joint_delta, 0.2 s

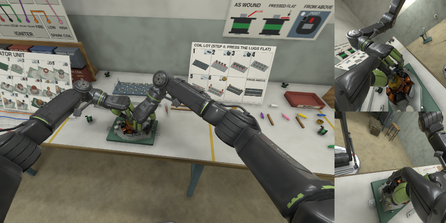R joints 67 4 -62 52 92 -88 -80, 502 42 864, 1 1 -100, -53 85 1, 24, tips 15 25 124, 24 65 125, 6 63 125, -10 40 66, -21 39 60. L joints 66 27 -65 48 128 -83 -92, 541 105 883, -10 -42 -90, 19 88 -43, 0, tips 15 -48 123, 24 -51 126, 6 -48 124, -10 -42 59, -21 -41 53. Torso joints 404. Base. Head -6 46. Camera 104 -7 1374, 69 -7 -72, -10 -100 0

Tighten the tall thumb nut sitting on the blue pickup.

R502497499493500498500497t500499500i500493500m500498500r500500499l500500500 L498499499499498501498500t500497499i499505498m500502499r499500500l499499499 B500500500 E500500
